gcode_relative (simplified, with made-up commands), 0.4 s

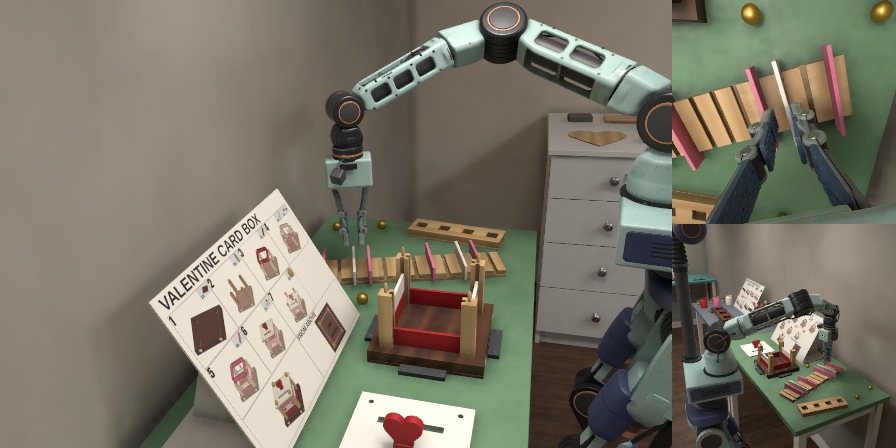R 618 115 919, -1 0 -100, 91 41 -1, 18. Base. Camera 125 1183 1464, 41 -82 -40, -90 -42 -6

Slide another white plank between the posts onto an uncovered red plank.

G91 G1 X3.0 Y-3.8 Z-16.4 A0.3 B-0.2 C0.3 S18.0
